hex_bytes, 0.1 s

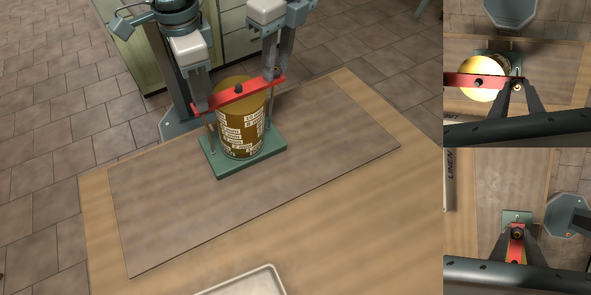R -86 371 355, 0 100 0, -34 0 94, 31. L 83 373 430, 0 100 0, 81 0 59, 31. Base. Camera 644, -9 84 53, 99 10 0

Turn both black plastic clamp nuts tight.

80080580280680157BA438008008007FE804585AE3800800800
